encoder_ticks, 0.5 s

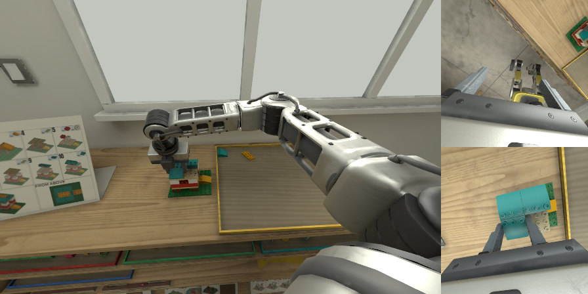R joints 90 28 -94 92 -106 86 -86, 516 -125 96, 25 -13 -96, -48 -88 -1, 47. L joints -12 141 44 100 144 -97 41, 335 221 399, 0 0 -100, 0 -100 0, 110. Torso joints 387. Base. Head -33 35. Camera 111 -48 458, 69 -45 -57, -54 -84 0
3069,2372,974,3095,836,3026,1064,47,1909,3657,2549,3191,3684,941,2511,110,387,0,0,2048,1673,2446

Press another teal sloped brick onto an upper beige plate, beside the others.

3068,2373,975,3092,842,3025,1059,37,1907,3658,2549,3189,3684,941,2511,110,386,0,0,2048,1673,2446
